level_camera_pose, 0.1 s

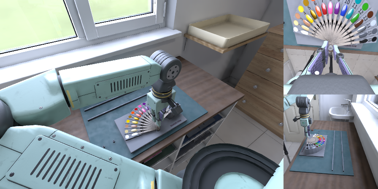R 55 443 308, 0 100 0, 82 0 58, 13. Base. Camera 546, -2 70 71, 100 3 0
R514611327500600500582500558013 B500500500

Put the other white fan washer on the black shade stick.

R514612327500600500582500558000
